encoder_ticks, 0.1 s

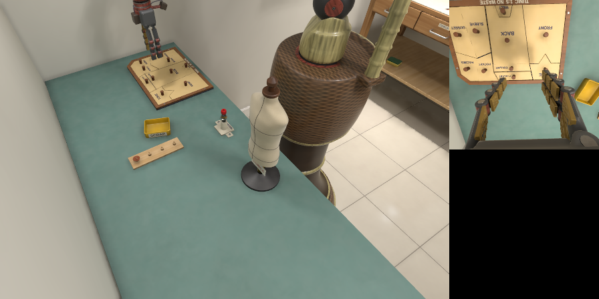R joints 40 34 25 73 0 48 -46, 549 -435 187, 0 0 -100, -10 100 0, 73. Torso joints 332. Base. Camera 790 725 852, -29 -59 -75, -89 45 -1
2503,2430,2332,2880,2048,2595,1530,73,332,0,0,2048

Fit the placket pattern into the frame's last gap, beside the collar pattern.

2505,2429,2328,2878,2054,2607,1524,101,332,0,0,2048
